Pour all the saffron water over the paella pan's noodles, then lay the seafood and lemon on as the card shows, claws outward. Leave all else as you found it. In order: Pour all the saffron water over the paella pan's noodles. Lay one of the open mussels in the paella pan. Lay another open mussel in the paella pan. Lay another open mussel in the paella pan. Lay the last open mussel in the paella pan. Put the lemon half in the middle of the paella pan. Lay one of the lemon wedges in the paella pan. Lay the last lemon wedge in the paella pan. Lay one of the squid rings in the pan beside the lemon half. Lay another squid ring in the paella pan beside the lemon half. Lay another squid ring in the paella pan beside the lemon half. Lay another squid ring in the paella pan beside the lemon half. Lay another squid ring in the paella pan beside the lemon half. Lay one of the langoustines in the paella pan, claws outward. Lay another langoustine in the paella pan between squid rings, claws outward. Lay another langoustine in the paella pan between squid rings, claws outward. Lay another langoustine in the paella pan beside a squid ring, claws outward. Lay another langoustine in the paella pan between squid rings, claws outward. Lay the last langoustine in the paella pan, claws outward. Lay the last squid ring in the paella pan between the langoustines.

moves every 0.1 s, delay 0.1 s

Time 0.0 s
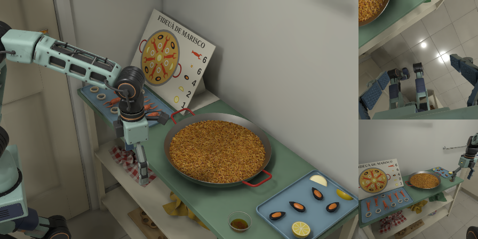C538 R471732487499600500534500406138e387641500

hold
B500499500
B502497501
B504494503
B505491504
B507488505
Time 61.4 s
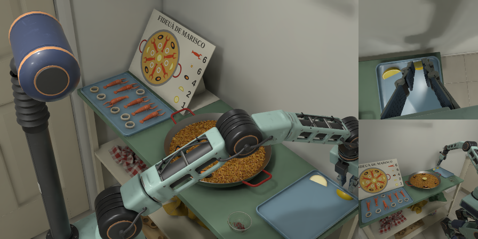C538 R635770507524594524570501429021e538681462

R503517504
R494510499
R483503494
R475501490
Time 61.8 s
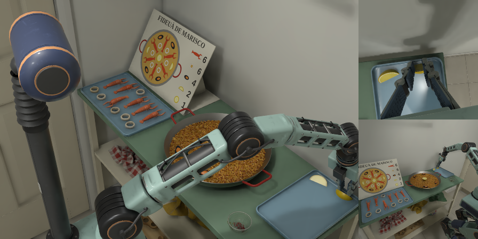C538 R632775507524594524570501429021e537679461

R473501489
R474501489
R475501490499500500500
R482500493
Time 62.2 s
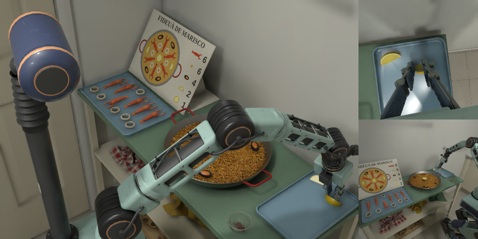C538 R621775502525594524570500428021e530669458

R487500495
R494501497
hold
hold
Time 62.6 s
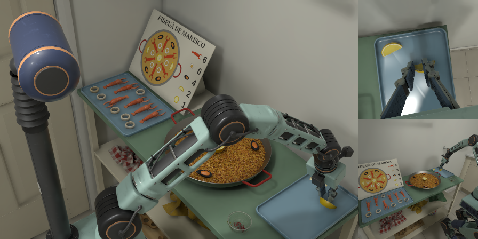C538 R618775500525594524570499428021e528666457

R500501500500500501540
R500501500500500501540
R500501500500500500540
R500501500500500500540
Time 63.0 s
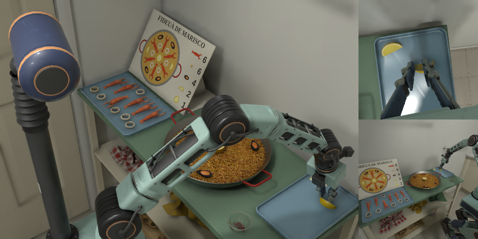C538 R618775500525594524570500429021e528666457

R500501500500500500540
R500501500500500500540
R500500500500500500540
R500499500500500500528
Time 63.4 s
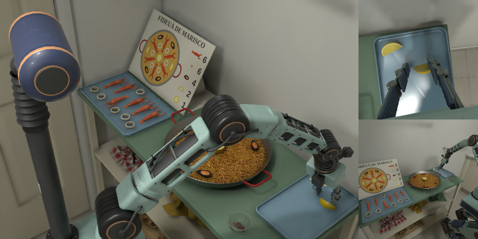C538 R618775500525594524570500429060e528666457

hold
hold
R501500500500500501500
R502500500499500502500
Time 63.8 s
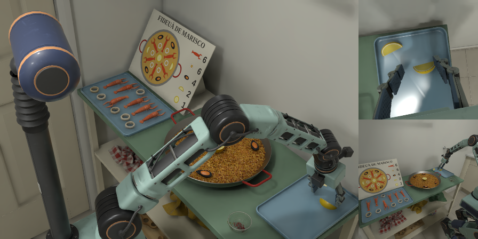C538 R618775500525594524570500429074e528666457

R503500499497500504500
R504500498494499506500
R506501498491499509500
R506504498489499510500
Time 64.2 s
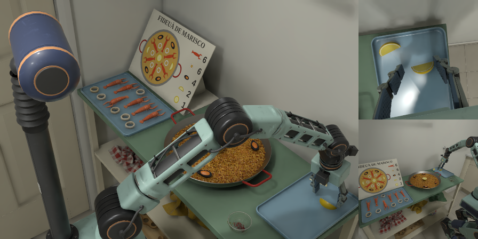C538 R620775500515598516571500429074e532673461

R504506498489498510500
R501506498491499509500
R500507499493499507500
R500508500495499504500
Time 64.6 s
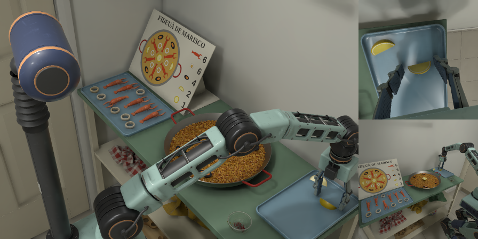C538 R621777499502600502572500431074e539686468

R500508500498500502500
R500505499
hold
hold
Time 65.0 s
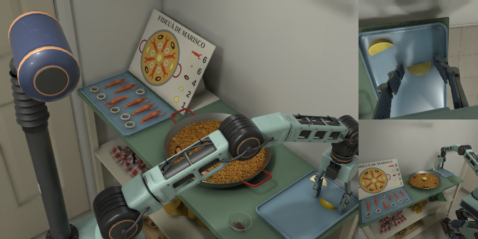C538 R621779499500600500572500431074e540689469

R500504499500500500490
R500504499500500500490
R500504499500500500490
R500504500500500500490
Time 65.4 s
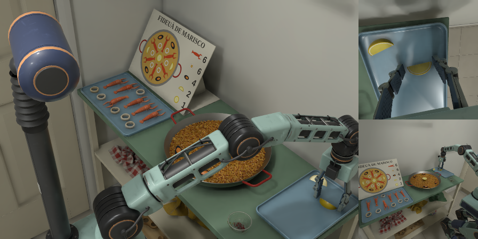C538 R621778499500600500572500431065e540689469

R500505500500500500490
R500505499500500500490
R500505499500500500490
hold
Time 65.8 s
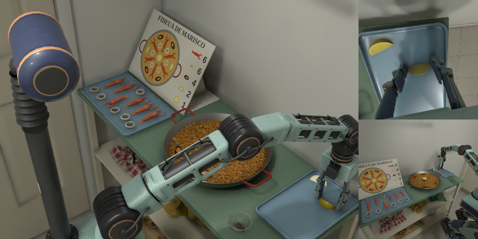C538 R621778499500600500572500431058e540689469

hold
hold
R500502500500500500505
R500496500
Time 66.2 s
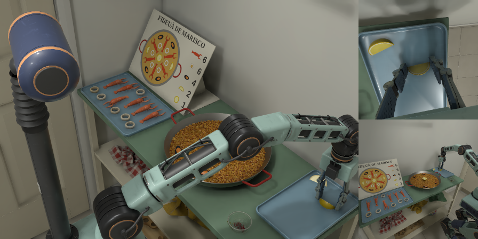C538 R621778499500600500572500431056e540689469

R498484501500499500500
R494469502500498500500
R488465506500493500500
R481470509500486500500
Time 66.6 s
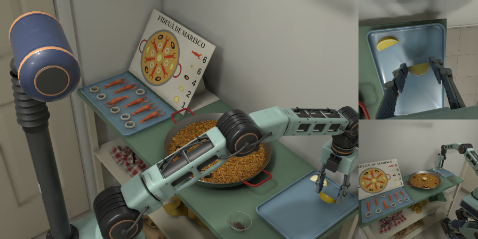C538 R618768500500600500576500435056e537683468

R475477512500482500500
R472483514500481500500
R472488515499482501500
R471491515499481501500
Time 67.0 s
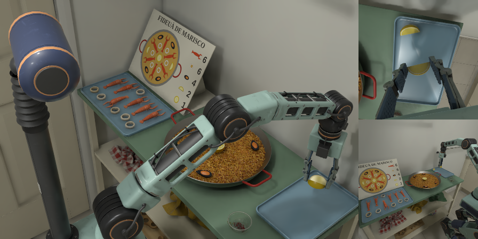C538 R607760506501600500591500458056e529671468

R469494516500481500500
R469496515500481500500
R469496516500481501500
R470498515500481501500
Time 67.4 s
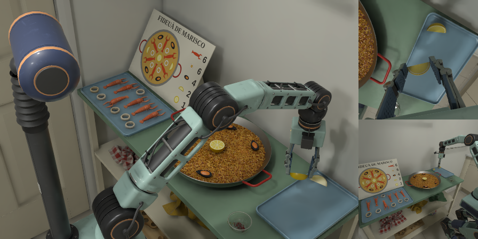C538 R593757512500600500599500485056e521663468

R469500515500481500500
R469500515500482500500
R470501516500482501500
R470502516500481500500
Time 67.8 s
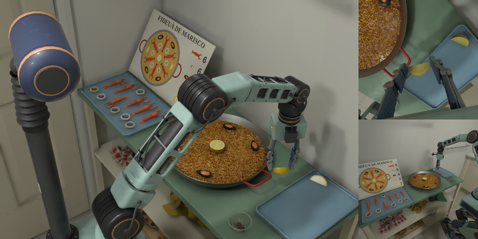C538 R581757518500600500599499511056e515659467

R470503515499481500500
R469504515500481500500
R470506514500482501500
R472508514500482501500
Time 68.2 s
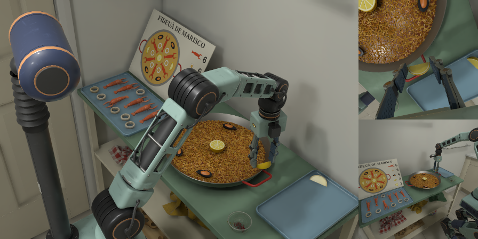C538 R566759525500600500591500542056e509654467

R473513514500484500500
R475519513500487500500
R482522509500491500500
R491524505
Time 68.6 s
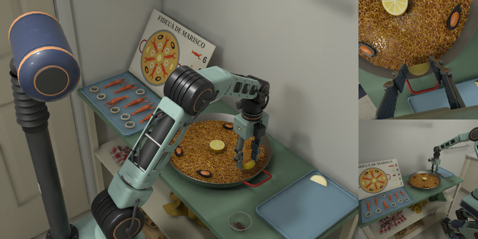C538 R556767530500600500581500559056e508654470

R496522502
R500516500
R500509500500500500500
hold
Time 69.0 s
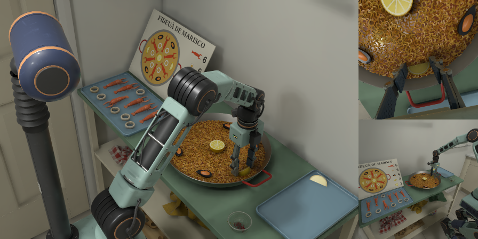C538 R555774531500600500580500560056e510657471

R500501500
hold
hold
R500501500500500500512
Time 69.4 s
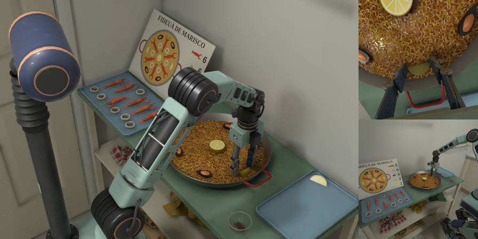C538 R555774531500600500580500560056e510657472

hold
hold
hold
hold
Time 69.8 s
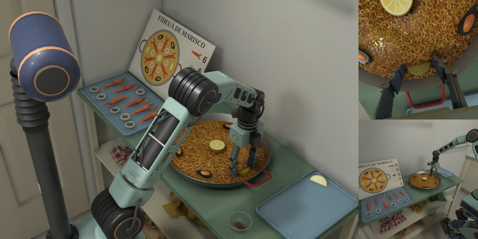C538 R555774531500600500580500560068e510657472

hold
R500497500
R500491500
R503481499501501500500
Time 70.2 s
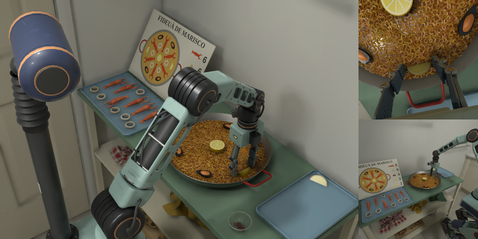C538 R555773531500600500580500560068e509656471

R509472498501503500500
R517471497502507501500
R523477498503513502500
R528485496504517503500
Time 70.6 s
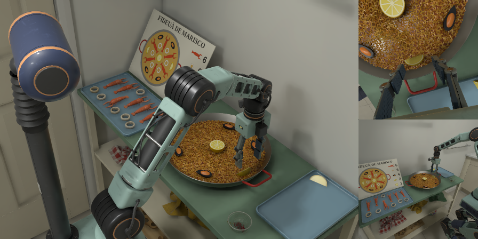C538 R560762530499600502585499553068e508654468

R530490496504518503500
R530494496505518502500
R530495496505518501500
R531497496505518501500
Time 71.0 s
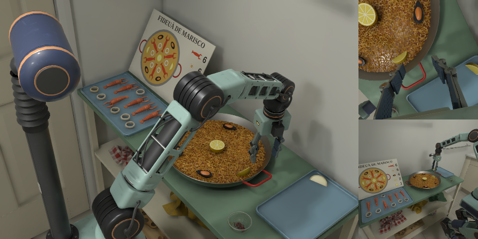C538 R573758529497600509596500528068e513657467

R531498497505517501500
R531499496506517500500
R532499495506518500500
R531500496505518500500
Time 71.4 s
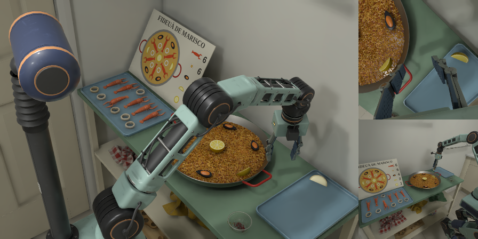C538 R588757527500598519600501499068e520661465

R531501497505518499500
R531501496505518498500
R531501496505518498500
R531503496505518498500
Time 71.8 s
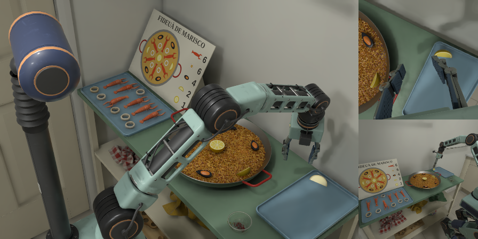C538 R602758525507597524596500471068e524665465

R531504496505517498500
R530505496505516497500
R528508496504515497500
R523510497503511498500
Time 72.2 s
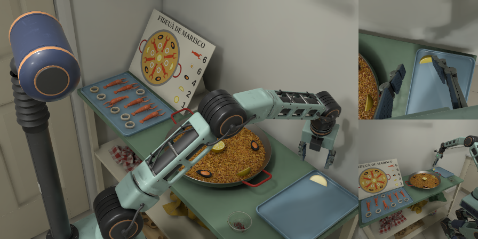C538 R615760524516595528586500449068e528669465

R515512498501506499500
R507509499
R502504500
R500501500501500499500
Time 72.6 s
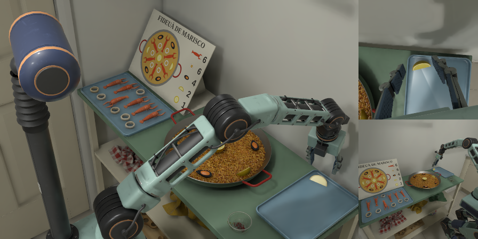C538 R619764523518594528583500444068e530672466

hold
hold
hold
R501501500500500500460
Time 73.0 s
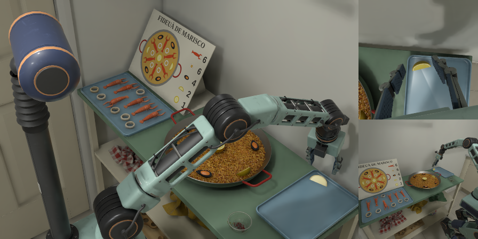C538 R619764523519594529583500444068e530672466

R501502501500500500460
R502504502500500500460
R502506503
R502509503
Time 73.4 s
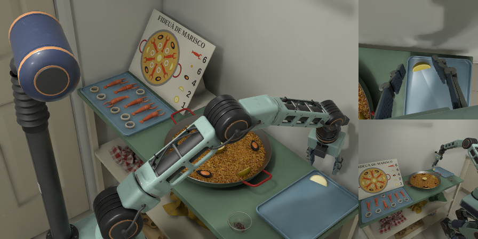C538 R619765524519594529583500444068e531673466

R502510503
R503512503500501500460
R503513504500501500467
R503515505
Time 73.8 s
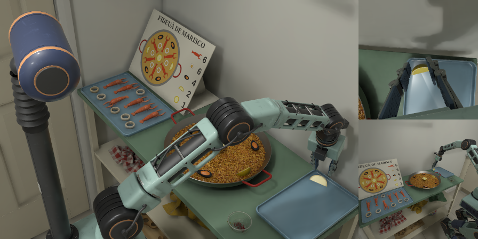C538 R621771526519594528583500444026e533676468

R503515504
R498510495
R492504485
R490499479
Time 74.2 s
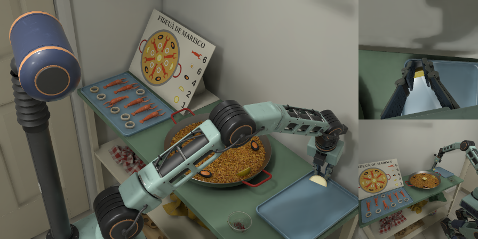C538 R620775524519594528583500444020e533676467

R490500479
R491500484
R494501489
hold
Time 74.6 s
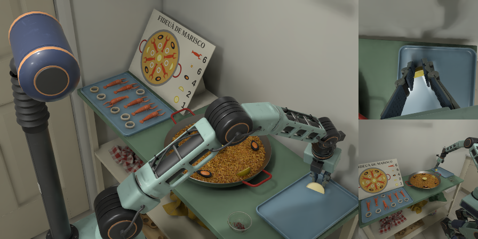C538 R616775516519594529583500444020e531671462

R499501498
hold
hold
R501500500
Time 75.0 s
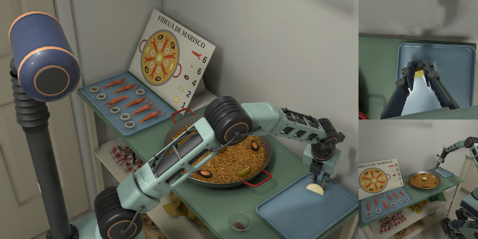C538 R616775516519594529583500444020e531671462

hold
R500500500500500500540
R500500500500500500540
R500500500500500500540
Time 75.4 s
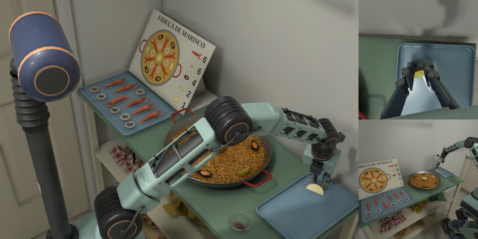C538 R616775516519594529583500444030e531671462

R500500500500500500540
R500500500500500500531
hold
hold
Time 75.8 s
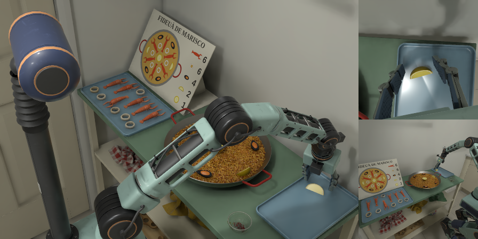C538 R616775516519594529583500444074e531671462

hold
R499500499499500500500
R498500498497500502500
R496499496494499504500
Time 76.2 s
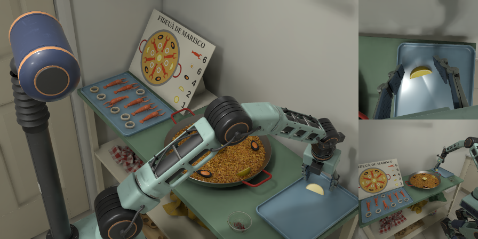C538 R616775515518595527583500444074e531671463

R495500494491499506500
R494501492489499508500
R493504492487498509500
R495506493487498508500
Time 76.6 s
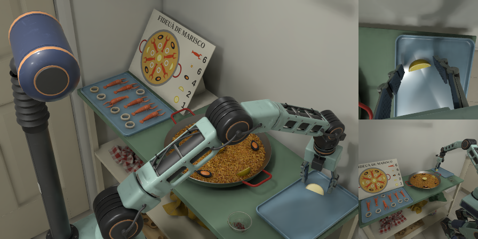C538 R613775512507599512584500445074e533677469

R497507497490499506500
R499508499493500504500
R500509500496500502500
R500507500498499501500
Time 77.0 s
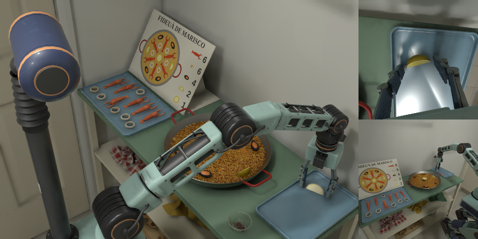C538 R612778511501600501584500446074e535684474

hold
R500504499500500500500
hold
hold
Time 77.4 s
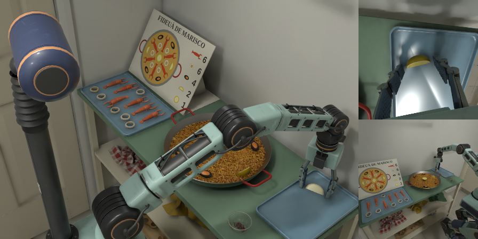C538 R612779511500600500585500447074e536686474

R500504500500500500490
R500504500500500500490
R500504500500500500490
R500505499500500500490
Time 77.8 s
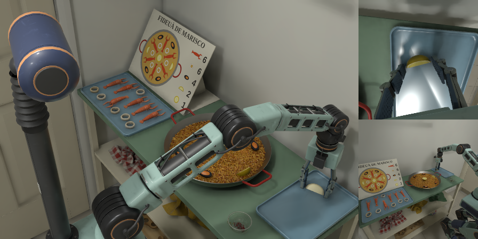C538 R612778511500600500585500447065e536686474

R500505499500500500490
R500505499500500500490
hold
hold
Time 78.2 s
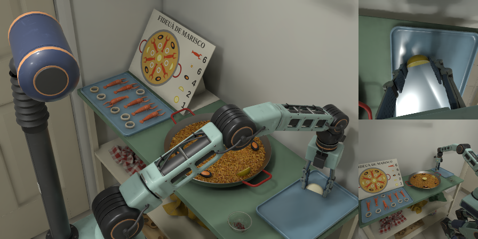C538 R612778511500600500584500447056e536685474

R500502500
R500496500
R498485501
R496471503500499500505
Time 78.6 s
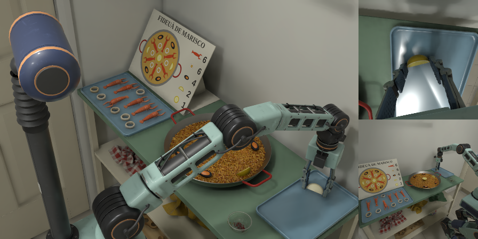C538 R612777511500600500584500447056e536685474

R488465509500496500500
R477467518500493500500
R467472525500489500500
R461479529500485500500
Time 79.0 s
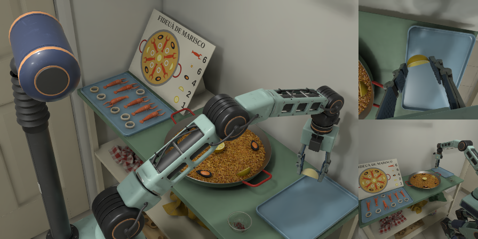C538 R605763517500600500588500453056e530677474

R459487530499484500500e475479511
R458493532499484501500
R458496533500484501500
R459499532500484501500
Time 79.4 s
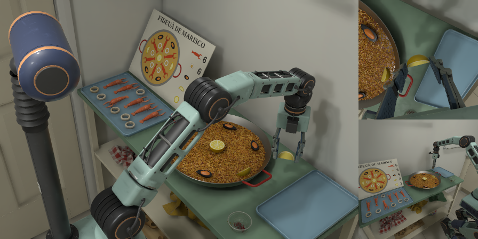C538 R585758532500600500598500479056e517666479

R458500532500484500500
R457500532500484500500
R457499532500484501500
R458500532500484501500
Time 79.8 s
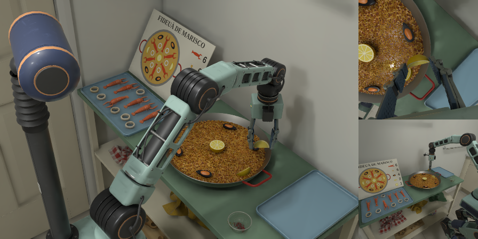C538 R568757544501600500600499500056e511663481

R457501533500484501500
R458500532501485500500
R458500532501484500500
R458500532500484500500
